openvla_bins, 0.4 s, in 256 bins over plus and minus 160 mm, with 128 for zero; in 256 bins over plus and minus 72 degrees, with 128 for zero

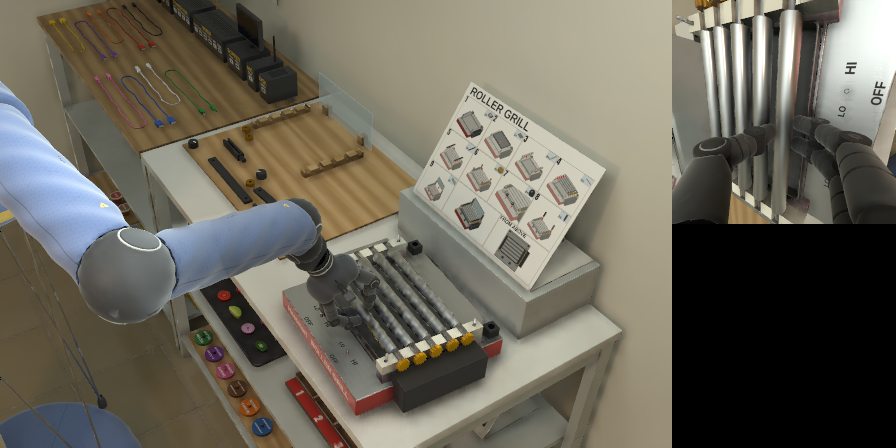R 49 177 1637, 42 54 73, -78 63 -2, 18, tips 0 -21 176, 15 19 177, -15 19 178. Base. Camera 2160, 0 -78 -63

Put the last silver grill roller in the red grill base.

126 114 116 128 128 128 38 128 108 135 128 144 133 128 146 134 128 128 128
